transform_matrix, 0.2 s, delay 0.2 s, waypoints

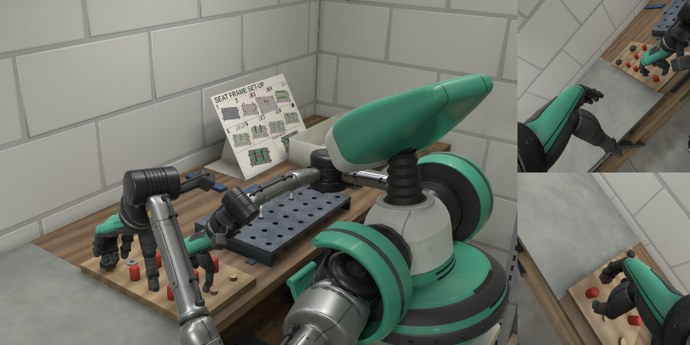R 450 163 81, 0 -1 -100, 90 44 0, 44, tips 15 17 124, 24 76 125, 6 76 125, -10 40 66, -21 39 60. L 359 382 270, 0 0 -100, -97 24 0, 96, tips 15 12 123, 21 -106 124, 4 -106 125, -13 -107 122, -28 -104 102. Base. Camera -306 920 804, 56 -73 -40, -79 -61 1
right matrix: -0.445 0.896 0.005 0.450 0.896 0.445 -0.012 0.163 -0.013 -0.001 -1.000 0.081; gripper: 0.044; thumb: 0.015 0.017 0.124; index: 0.024 0.076 0.125; middle: 0.006 0.076 0.125; ring: -0.010 0.040 0.066; little: -0.021 0.039 0.060
left matrix: -0.241 -0.970 0.002 0.359 -0.970 0.241 -0.004 0.382 0.003 -0.003 -1.000 0.270; gripper: 0.096; thumb: 0.015 0.012 0.123; index: 0.021 -0.106 0.124; middle: 0.004 -0.106 0.125; ring: -0.013 -0.107 0.122; little: -0.028 -0.104 0.102
base: 0.000 0.000 0.000

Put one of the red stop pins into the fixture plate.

right matrix: -0.445 0.896 0.005 0.448 0.896 0.445 -0.012 0.164 -0.013 -0.001 -1.000 0.074; middle: 0.006 0.077 0.126; ring: -0.010 0.041 0.066; little: -0.020 0.039 0.060
left matrix: -0.241 -0.971 0.003 0.359 -0.970 0.241 -0.004 0.381 0.004 -0.004 -1.000 0.270
base: 0.000 -0.001 0.000
